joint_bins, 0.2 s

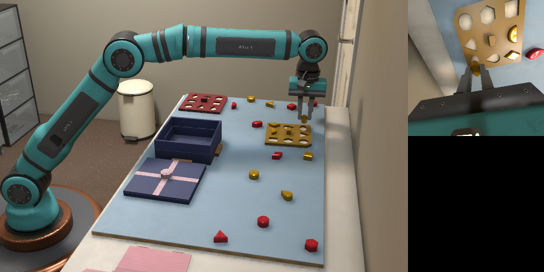R joints -20 36 57 0 87 -80, 940 324 66, 0 0 -100, -98 -19 0, 19. Base. Camera 1129 -1039 695, -32 83 -46, 93 36 -1

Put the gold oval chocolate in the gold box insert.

128 128 129 128 128 128 40 128 128 128
